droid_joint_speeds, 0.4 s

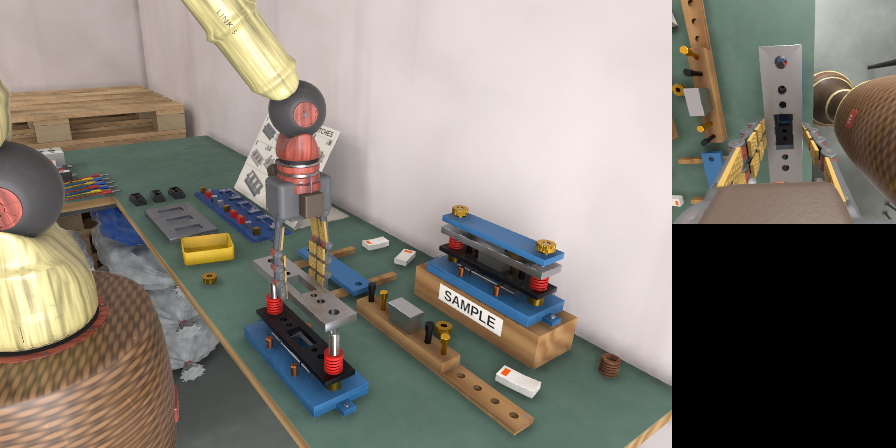R joints -3 -12 41 114 0 36 76, 414 20 164, 1 0 -100, -96 -29 -1, 55. Torso joints 304. Base. Camera 248 -696 570, 28 88 -38, 96 -29 2

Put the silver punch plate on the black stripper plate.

[0.00, 0.04, 0.04, -0.01, 0.00, -0.08, 0.00, 0.67, 0.000, 0.000, 0.000, 0.000]
